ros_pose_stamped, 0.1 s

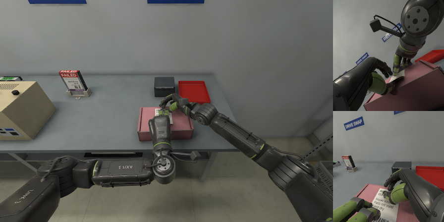R 596 -13 86, 19 75 -64, 96 -2 27, 8, tips 17 34 124, 23 60 125, 6 54 122, -10 40 66, -21 39 59. L 506 -13 93, 80 2 -60, -60 -5 -80, 18, tips 17 -29 124, 24 -62 125, 6 -62 125, -10 -40 65, -21 -38 59. Base. Head -3 44. Camera 102 -5 544, 72 -4 -70, -5 -100 0
right_pose: {position: {x: 0.5964, y: -0.0128, z: 0.0857}, orientation: {x: -0.606, y: -0.672, z: -0.377, w: 0.199}}
right_gripper: {position: 0.0076}
right_thumb: {thumb_x: 0.0167, thumb_y: 0.0345, thumb_z: 0.1240}
right_index: {index_x: 0.0233, index_y: 0.0598, index_z: 0.1253}
right_middle: {middle_x: 0.0064, middle_y: 0.0545, middle_z: 0.1221}
right_ring: {ring_x: -0.0099, ring_y: 0.0403, ring_z: 0.0656}
right_little: {little_x: -0.0213, little_y: 0.0392, little_z: 0.0592}
left_pose: {position: {x: 0.5059, y: -0.0128, z: 0.0932}, orientation: {x: -0.653, y: 0.613, z: -0.315, w: 0.314}}
left_gripper: {position: 0.0183}
left_thumb: {thumb_x: 0.0167, thumb_y: -0.0287, thumb_z: 0.1242}
left_index: {index_x: 0.0236, index_y: -0.0619, index_z: 0.1249}
left_middle: {middle_x: 0.0063, middle_y: -0.0622, middle_z: 0.1248}
left_ring: {ring_x: -0.0102, ring_y: -0.0401, ring_z: 0.0647}
left_little: {little_x: -0.0212, little_y: -0.0385, little_z: 0.0586}
base: {forward: 0.0000, left: 0.0000, turn_left: 0.000}
head: {pan: -0.051, tilt: 0.769}

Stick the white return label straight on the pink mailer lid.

right_pose: {position: {x: 0.5973, y: -0.0149, z: 0.0742}, orientation: {x: -0.612, y: -0.671, z: -0.368, w: 0.199}}
right_gripper: {position: 0.0149}
right_thumb: {thumb_x: 0.0149, thumb_y: 0.0321, thumb_z: 0.1242}
right_index: {index_x: 0.0233, index_y: 0.0600, index_z: 0.1254}
right_middle: {middle_x: 0.0054, middle_y: 0.0635, middle_z: 0.1271}
right_ring: {ring_x: -0.0100, ring_y: 0.0405, ring_z: 0.0661}
right_little: {little_x: -0.0211, little_y: 0.0392, little_z: 0.0600}
left_pose: {position: {x: 0.4917, y: -0.0135, z: 0.0941}, orientation: {x: -0.653, y: 0.614, z: -0.314, w: 0.312}}
left_gripper: {position: 0.0211}
left_thumb: {thumb_x: 0.0161, thumb_y: -0.0257, thumb_z: 0.1245}
left_index: {index_x: 0.0236, index_y: -0.0620, index_z: 0.1249}
left_middle: {middle_x: 0.0063, middle_y: -0.0615, middle_z: 0.1248}
left_ring: {ring_x: -0.0103, ring_y: -0.0401, ring_z: 0.0652}
left_little: {little_x: -0.0212, little_y: -0.0395, little_z: 0.0596}
